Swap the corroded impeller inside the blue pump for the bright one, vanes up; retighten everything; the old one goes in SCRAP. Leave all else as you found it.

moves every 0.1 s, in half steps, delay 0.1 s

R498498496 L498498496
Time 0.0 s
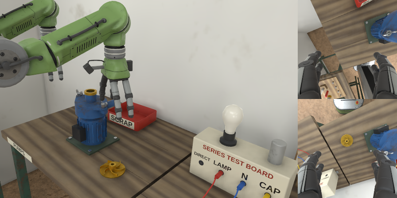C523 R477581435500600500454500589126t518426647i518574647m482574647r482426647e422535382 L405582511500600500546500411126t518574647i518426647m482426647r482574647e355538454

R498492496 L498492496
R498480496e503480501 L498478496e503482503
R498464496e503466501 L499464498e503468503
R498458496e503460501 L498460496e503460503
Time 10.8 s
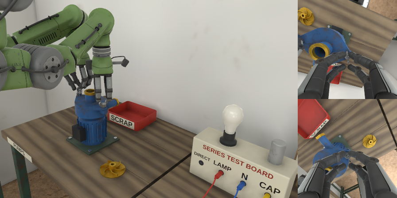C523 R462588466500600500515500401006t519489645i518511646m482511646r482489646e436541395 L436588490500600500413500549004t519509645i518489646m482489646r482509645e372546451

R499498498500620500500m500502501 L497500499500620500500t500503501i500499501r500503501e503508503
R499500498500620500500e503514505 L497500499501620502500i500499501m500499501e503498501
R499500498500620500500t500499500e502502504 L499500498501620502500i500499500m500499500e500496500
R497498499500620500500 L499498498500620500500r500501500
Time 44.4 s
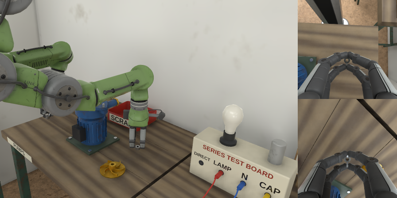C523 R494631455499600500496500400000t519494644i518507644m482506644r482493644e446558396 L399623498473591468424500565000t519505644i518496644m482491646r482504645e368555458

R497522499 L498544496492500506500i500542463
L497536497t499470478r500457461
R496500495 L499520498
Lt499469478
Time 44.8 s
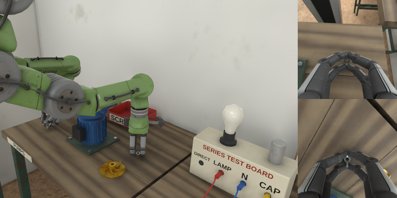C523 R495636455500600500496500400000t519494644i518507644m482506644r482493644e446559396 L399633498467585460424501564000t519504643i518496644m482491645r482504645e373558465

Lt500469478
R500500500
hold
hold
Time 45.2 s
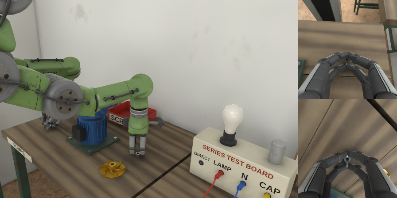C523 R494636454500600500496500400000t519494644i518507644m482506644r482493644e446560396 L399634498467586460424501564000t518504643i518496644m482491645r482504645e373559465

Rt500523486i500465475m500466476r500535476 Li500542464m500546462
Rt500508496i500486494m500487494r500514494 Lt500478486i500533476m500537474r500466474
Rt500499500i500500501m500500501r500500501 Lt500496497i500510494m500515492r500490493
Rt500499500i500501500m500501500r500499500 Lt500509502i500491502m500496500r500509501
Rt500499499i500501499m500501499r500499499 Lt500510503i500489503m500493501r500511502
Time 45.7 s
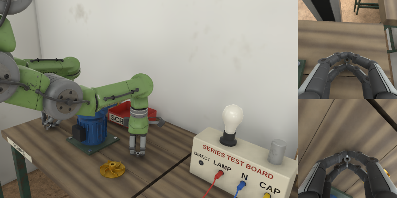C523 R494636454500600500496500400000t519493644i518508645m482507645r482492645e446559396 L399634498467586460424501565000t519505644i518495644m482491646r482505645e373559465

Rt500499499i500502499m500501499r500499499 Lm500491502r500511502
Lm500494501r500507501
Rt500499500m500501500r500499500 Li500498500m500498500r500502500
Lr500499500
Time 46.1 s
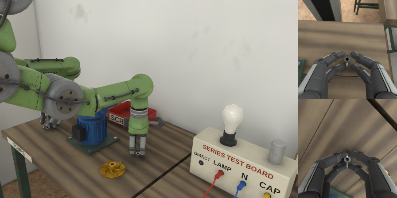C523 R494637454500600500496500400003t519491644i518510644m482509644r482490645e446560396 L399634498467586460424501565013t519515647i518485647m482484647r482517647e373559465

Lm500501500
Rt500499501i500501501m500502501r500499501
Rt500497502i500503502m500504502r500497501
Rt500496502i500504502m500505502r500496501
Rt500496501r500497501
R499494498500502500500t500495501i500504501m500505501r500496501 L499494498
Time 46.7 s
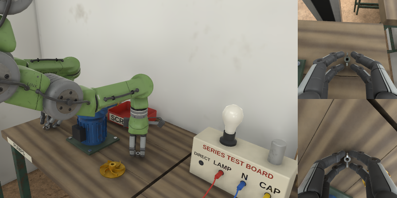C523 R494636454500600500496500400008t519488645i518512646m482512646r482488646e446560396 L399634498467586460424501565014t519515647i518485646m482484647r482516647e373559465

R498468496500508500500t500491501i500509501m500509501r500491501 L499470498502500499500
R498440496500522500500t500491500i500509500m500509500r500491500 L497446499505502497500t500503500i500497500m500498500r500502500
R496434491500560500500t500494500m500507500 L497426497517502485500t500508500i500492500m500492500r500508500
R493444485500596500500e498498496 L495420494529502473500t500513500i500486500m500487500r500513500e440478428
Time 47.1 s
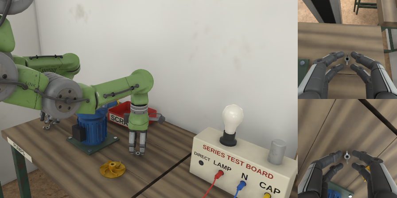C523 R495631454500600500489500401026t519479647i518521647m482520647r482479647e445558395 L399629498468587462424500565016t519516647i518484646m482484647r482516647e372556463

R492452484500616500500e493498490 L498412490537502465500t500512500i500487500m500487500r500513500e460488452
R492454484500620500500e498498496 L506406489538502467500e434488420
R494456487500622500500e495500494 L525400482533502471500e452490439
R494458487500622500500e495502494 L543396478525502477500e476488467
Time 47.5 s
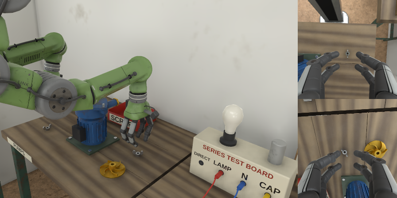C523 R493620451500600500425500434031t519476646i518524647m482524647r482476646e443558393 L400612497486598484425500566043t519530647i518471647m482471647r482529647e360553448

R496458486500622500500e495500494 L555396477515502484500e499490494
R496456486499620503500 L563398473512500488500e511484506
R494456487499620503500 L572408469511500486500e519480509
R493456485500620500500 L581422465509500487500e527482510
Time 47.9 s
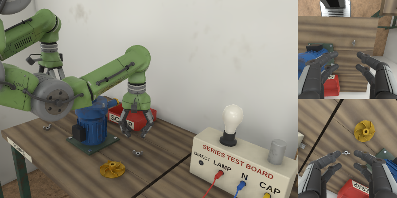C523 R493612449501600501400501504031t519476646i518524647m482524647r482476646e442558391 L409593494498600498426500567045t519530647i518469646m482469647r482531647e357551443

R492456484500622500500 L593452459e547482520
R492454484500622500500 L604478454498500501500e568480528
R494456487498620501500 L609498454494500505500e579478527
R496458486499620503500 L606504457494500505500
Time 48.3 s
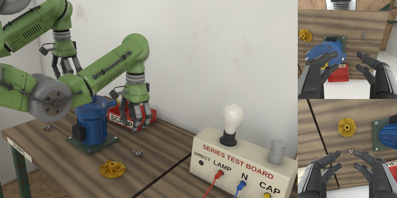C523 R491602446501600500446500584031t519476646i518524647m482524647r482476646e441558390 L429580486503600503426500567045t519530647i518469646m482469647r482531647e366546447

R496456486501620502500 L587506464495500504500
R493456485500620500500 L563504473
R491456485500618500500 L530502484
R489460485500608500500
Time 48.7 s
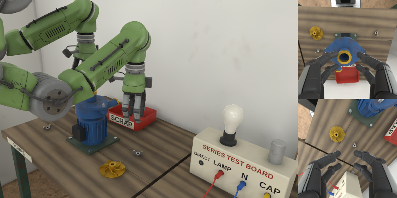C523 R491593444500600500528500596031t519476646i518524647m482524647r482476646e441557390 L448581479499600500426499567045t519530647i518469646m482469647r482531647e380542451

R493472490500568500500
R497488497498526501500
hold
R499500503500500500500 L501500502
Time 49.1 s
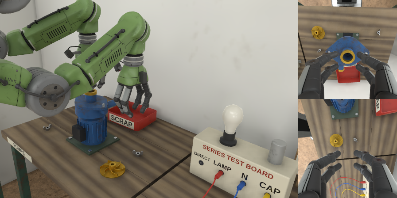C523 R490588441500600500572500570031t519476646i518524647m482524647r482476646e441553389 L449581478500600500426500567045t519530647i518469646m482469647r482531647e381543451

hold
hold
R497500497
hold
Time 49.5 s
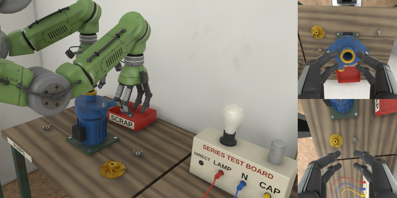C523 R490588442500600500572500569031t519476646i518524647m482524647r482476646e441553389 L449581478500600500426500567045t519530647i518469646m482469647r482531647e381543451

L497502499
L497520499
L496538500
L496548500e492524497
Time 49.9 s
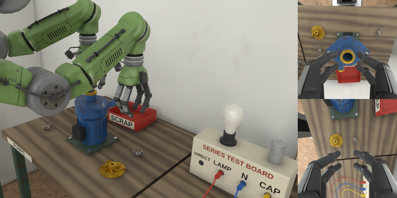C523 R490588442500600500572500570031t519476646i518524647m482524647r482476646e441554389 L449582478500600500426500567045t519530647i518469646m482469647r482531647e381544451

L497544499
L497526499
L497510499
hold
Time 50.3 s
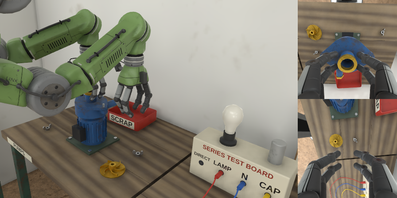C523 R490588442500600500572500570031t519476646i518524647m482524647r482476646e441554389 L449591478500600500426500567045t519530647i518469646m482469647r482531647e380548450

Lt500497500i500503500m500503500r500497500
Lt500494500i500505500m500505500r500495500
Lm500505500r500495500
Lt500494500i500505500m500505500r500495500
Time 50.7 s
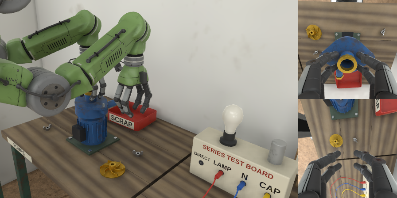C523 R490588442500600500572500570031t519476646i518524647m482524647r482476646e441554389 L449591478500600500426500567042t519529647i518470647m482470647r482530647e380548450

Lt500494500i500505500m500505500r500495500
Lt500494500i500505500m500505500r500495500
Lt500494500i500505500m500505500r500495500
Lt500499500i500505500m500505500r500495500
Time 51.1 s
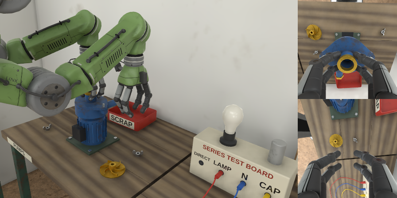C523 R490588442500600500572500570031t519476646i518524647m482524647r482476646e441554389 L449591478500600500426500567027t519520647i518477646m482477647r482523647e380548450

Li500501500m500500499r500495500
Lt500491496i500511496m500511496r500489496
Lt500476489i500530486m500531486r500470485
Lt500470484i500539478m500540478r500461477
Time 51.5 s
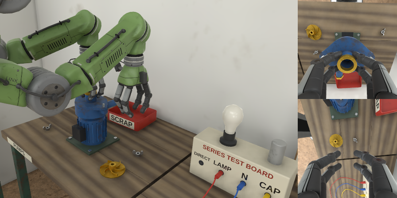C523 R490588442500600500572500570031t519476646i518524647m482524647r482476646e441554389 L449591478500600500426500567021t519518646i518480646m482479646r482519647e380548450

Lt499473486i500537479
Lt499473486i500538478m500540477r500460477
L499494498t498470483i500542473m500544472r500456472
L499486498t498468480i500545468m500548467r500453467
L499476498t498467478i500547465m500549464r500452464
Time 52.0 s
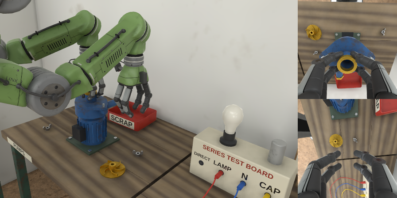C523 R490588442500600500572500570031t519476646i518524647m482524647r482476646e441554389 L449591478500600500426500567015t520514645i518483645m482481646r482518646e379549450

L498464501t498467479
L497456499m500549465
L497444499
L499444498
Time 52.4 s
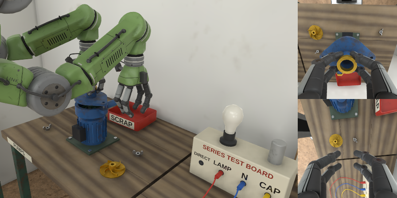C523 R490588442500600500572500570031t519476646i518524647m482524647r482476646e441554389 L449586478500600500426500567014t521513645i518483645m482481646r482517646e380546450

L499460498
hold
hold
Lt497469480i501547465m501548465r501452464
L497492499
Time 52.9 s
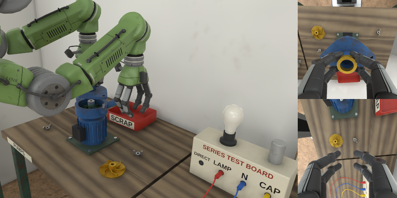C523 R490588442500600500572500570031t519476646i518524647m482524647r482476646e441554389 L449581478500600500426500567014t521513644i518483645m482481646r482517646e380541450

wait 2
R478496515501500502500 L477490522
R457496535503500503500e494490507 L458488546
R434496557504500505500 L442488569501502497500
R418494571506500504500 L436490576t497469481i501548465m501548465r501452465
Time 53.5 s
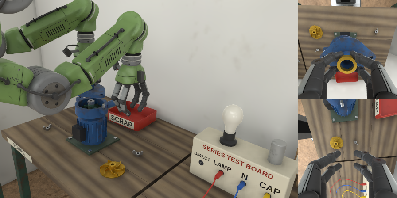C523 R488588444499600500572500570031t519476646i518524647m482524647r482476646e440553389 L446580481500600500426500567014t521513644i518483645m482481646r482517646e378541451

R411494579507500506500 L431492579499502498500i501548465m501548465r501452465
R411494579507500506500 L432492578499502498500i501547465m501548465r501452465
R413494578508500507500e499504522 L434492577i501547465m501548465r501452464e484514523
R414498575508500507500e495496518 L436494576502502499500i501547465m502548465r501452464e488516526
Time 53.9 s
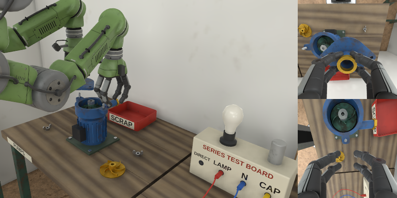C523 R469587461496600504572500570031t519476646i518524647m482524647r482476646e439554394 L432580498502600499427502568014t521513645i518483645m482482646r482518646e373542454

R416506575508500507500e490488531 L438508571502502499500t496469481i502547465m502548465r502452464e489518523
R420514570507500506500e494490520 L444528564i502547465m502548465r502452464e487518519
R436516556507498506500e494492516 L462558542i502547465m502548465r502452464e486528509
R454514539 L479580521i502547465m502549465r502452464
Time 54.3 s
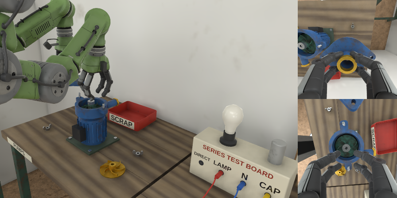C523 R452589476492599508572500570031t519476646i518524647m482524647r482476646e436552401 L419583513503600499428503569014t520513645i518483645m482481646r482518646e370547459

R478508519503500503500 L493594503i502547465m502549465r502452464
R493502503 L499592498i502547464m502549464r502452464
L501592497i502547464m502549464r502452464
L498594496i502547464m502549464r502452464
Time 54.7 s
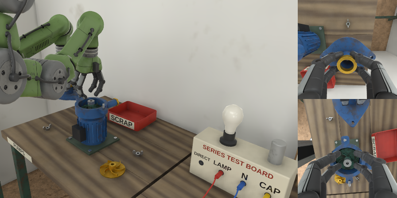C523 R445591482490599510571500570031t519476646i518524647m482524647r482476646e435552403 L416602517503600499428503569014t520513645i518483645m482481646r482518646e368556458

L499588498i502547465m502549465r502452464
L498578496t496470482i502547465m502549465r502452464
L499558498501500497500i502547465m502549465r502452464
L500540496i502547465m502549465r502452464
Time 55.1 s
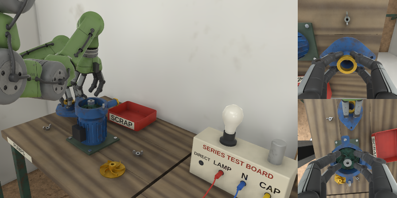C523 R446591482490599510571500570031t519476646i518524647m482524647r482476646e435552403 L416620518502600499428503569014t520513645i518483645m482481646r482518646e367564457

L501528497i502547465m502549465r502452464
L502524495i502547465m502549465r502452464
L500512496i502547465m502549465r502452464
Li502547464m502549464r502452464
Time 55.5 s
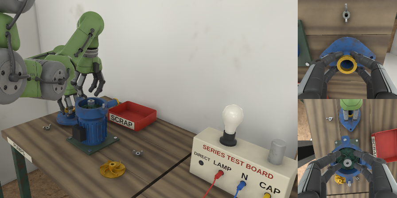C523 R446591482490599510571500570031t519476646i518524647m482524647r482476646e435552403 L416630518503600499428503569014t520513645i518483645m482481646r482518646e367566457

Li502547465m503549465r502452464
Li503547465m503549464r503452464
Li503547465m503549464r503452464
Li503547464m503549464r503452464
R499502498500502500500m500499500 Li503547464m503549464r503452464
R501514497500512500500t500504499i500494499m500494499r500505499 Li503547464m503549464r503452463
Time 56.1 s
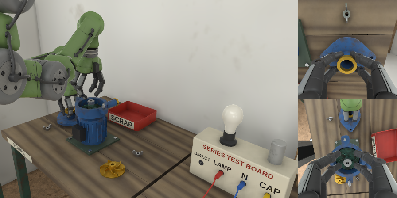C523 R446591482490599510571500570031t519476646i518524647m482524647r482476646e435552403 L416631518503600499428503569014t520513645i518483645m482481646r482518646e367566457

R504526498502520499500t500501500i500499500m500499500r500501500 Li503547464m503549464r503452463
R503530497502516499500 Li503547464m503549464r503452463
R501524497t500501501i500498501m500498501r500501501 Li503547464m503549464r503452463
R499514498500498500500t500504500i500496500m500495500r500504500 Li503547464m503549464r503452464
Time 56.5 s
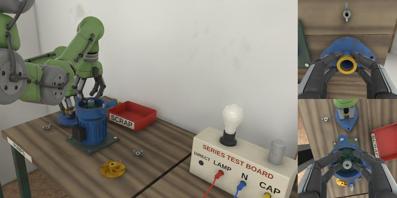C523 R446595482491599512578500563027t519478646i518522646m482522646r482478646e435555402 L416631517503600499428503569014t520513645i518483645m482481646r482518646e367566457

R498504496500494500500t500505500i500495500 Li503547465m503549464r503452464
R498498496500484500500t500505500i500494500m500494500r500505500 Li503547465m503549464r503452464
R497498495500472500500t500505500m500499500r500499500 Li503547464m503549464r503452463
R495498494500448500500t500508497i500488495m500485494r500514495 Lt496470483i503547465m503549464r503452464
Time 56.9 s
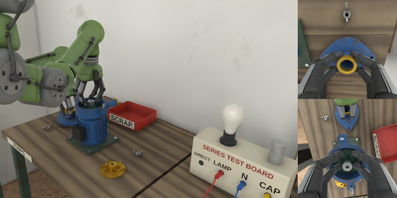C523 R446597482490599511575500566018t519483646i518517647m482519647r482480647e435556402 L416631517503600499428503569014t520513645i518483645m482481646r482518646e367566457

R493498490500426500500t500517491i500474486m500470485r500530486 Li503547465m503549464r503452464
R493498485500402500500t500522487i500468479m500462477r500538478 Li503547465m503549464r503452464
R494498483500384500500t500514492i500479487m500465480r500535481e504460514 Li503547465m503549464r503452464e500502500
R498496481500374500500t500507496i500489494m500472486r500527487 Li503547464m503549463r503452463
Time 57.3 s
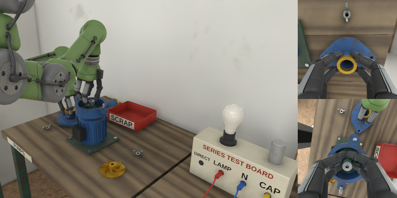C523 R445598480486599505535500594000t519493642i518503641m482517646r482482646e436552403 L416631517503600499428503569014t520513645i518483645m482481646r482518646e367566457

R501496482500372500500t500500499i500499500m500482493r500517494 Li503547464m503549463r503452463
R505496482500374500500t500493502i500508503m500492497r500507498 Li503547465m503549464r503452464
R508496483500374500500t500491503i500512505m500496499r500503499e499478516 Li503547464m503549463r503452463
R510498484500372500500i500510504e498484514 Li503547464m503549464r503452463e500504500
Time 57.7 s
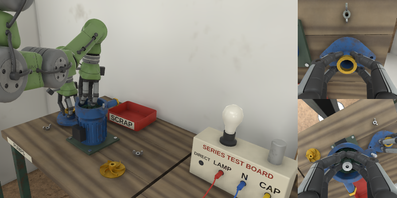C523 R445597476487599493450500586000t519490643i518505642m482518647r482482646e436544406 L416631517503600499428503569014t520513645i518483645m482481646r482518646e367567457

R512498488500372500500t500504498i500495497m500483493r500515494e496490511 Li504547464m504549464r504452463
R514498491500372500500t500514494i500481491m500473488r500525489e494494507 Li504547464m504549464r504452463
R515498495500374500500t500521489i500472483m500463479r500535481e494502501 Li504547464m504549464r504452463
R515498500502372499500t500515493i500480488m500464480r500534482e492508497 Lt496471483i504547464m504549463r504452463
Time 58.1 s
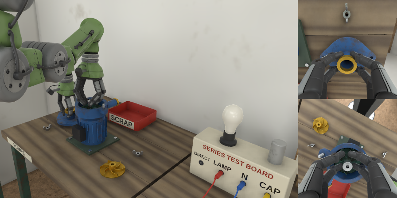C523 R448597474497599485401500515000t519490642i518505641m482518646r482482646e435542408 L416631518503600499428503569014t520513645i518483645m482481646r482518645e367567457

R516498501501372497500t500507497i500490495m500472487r500526488e492512493 Li504547464m504549463r504452463e501498502
R513496505499374498500t500500501i500500501m500481493r500516494e493512490 Li504547464m504549463r504452463
R512498508500374500500t500493502i500509504m500491497r500506498e494512487 Li504547464m504549463r504452463
R510498511500372500500t500491503i500512505m500495499r500503499e496516482 Li504547464m504549463r504452463e501498502
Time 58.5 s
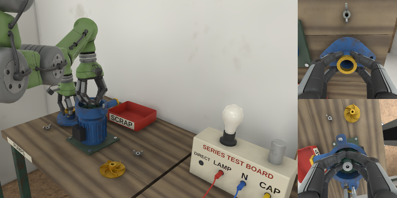C523 R451597475509599488420500440000t519492642i518503640m482518646r482483646e434544406 L416631517503600499428503569014t520513645i518483645m482481646r482518646e367567457

R508498512502372499500t500492503i500513505m500497500r500502501e495514480 Li504547464m504549463r504452463
R501498513502372499500i500508503r500503500e498516481 Li504547464m504549463r504452463
R500498513500374500500t500499501m500495499r500504500e500514480 Li504547464m504549463r504452463e501498502
R494500511500374500500r500505500e500514485 Li504547464m504549463r504452463
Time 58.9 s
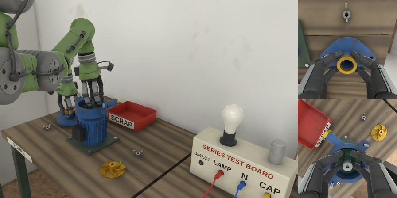C523 R453597479515599501508500400017t519483646i518516646m482519648r482481647e433547402 L416631517503600499428503569014t520513645i518483645m482481646r482518646e367567457

R492500510500374500500m500494498r500506499e502506486 Li504547464m504549463r504452463
R486500509500374500500t499501500i500499500e503510488 Li504547464m504549463r504452463e500498500
R485498507500374500500t499497500i500503500m500499498r500503498e503504492 Li504547464m504549463r504452463
R484498503500372500500t500494500i500506500m500502499r500500498e505502496 Li504547464m504549463r504452463
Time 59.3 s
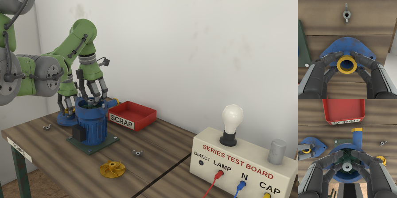C523 R451597482509599512582500443018t519483646i518517646m482518647r482480648e433549399 L416631517503600499428503569014t520513645i518483645m482481646r482518645e367567457

R485498500500388500500m500503499r500499498e504502500 Li504547464m504549463r504452463
R497498497500472500500r500499498e503510501 Li504547464m504549463r504452463e500500500
R509498496501564502500m500503500 Li504547464m504549463r504452463
R513498494501614502500r500498500 Li504547464m504549463r504452463
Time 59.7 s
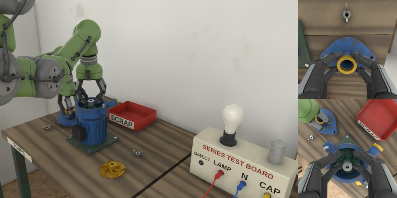C523 R449597483499599515600500508029t519477646i518522647m482521646r482479646e434550399 L416631517503600499428503569014t520513645i518483645m482481646r482518646e367566457

R511500490500626500500 Li504547464m504549463r504452463
R509500487498626501500 Li504547464m504549463r504452463
R508500485498628501500e499498518 Li504547464m504549463r504452463
R501498484497626503500 Li505547464m505549463r504452463
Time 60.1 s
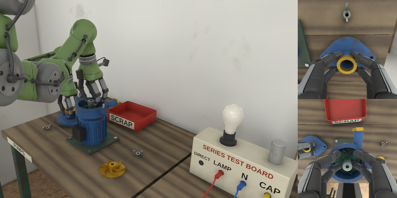C523 R452597481509599511577500436030t519477646i518523647m482523646r482478646e433552400 L416631517503600499428503569014t520513645i518483645m482481646r482518646e367566457

R497498484498626505500 Li505547464m505549463r505452463
R491500486500626509500 Li505547464m505549463r505452463
R491498491502626508500 Li505547464m505549463r505452463
R490500493503626507500 Li505547464m505549463r505452463
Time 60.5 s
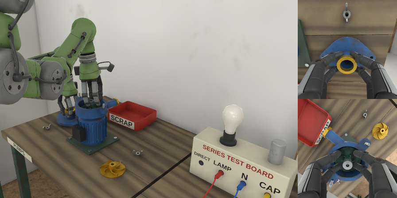C523 R452597478510600499487500401030t519477646i518523647m482523646r482477646e434552404 L416631517503600499428503569014t520513645i518483645m482481646r482518646e367566457

R489498496505626506500 Li505547464m505549463r505451463
R490500498507626506500e504510505 Li505547464m505549463r505451463
R492498502507626506500e504508498 Li505548464m505549463r505451463
R496500500506626504500e502510499 Li505548464m505549463r505451463e500502500
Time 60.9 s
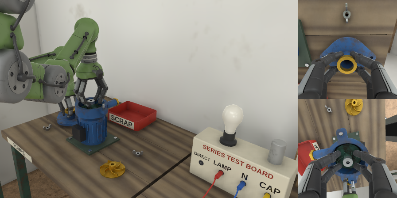C523 R450597478503600497415501448030t519477646i518523647m482523646r482477646e435555406 L416631517503600499428503569014t520513645i518483645m482481646r482518646e367566457

R498500501504626500500t500502500i500497500m500498500r500501500 Li505547464m505549463r505451463
R498498501504626498500t500503499i500494498m500495499r500504499e501508502 Li505547464m505549463r505451463
R497498499502626499500t500513496i500480493m500481494r500519494e500500500 Li505548463m505549462r505451462
R499498498500626500500t500503501i500497501m500497501r500503501e500496500 Li505548463m505549462r505451462
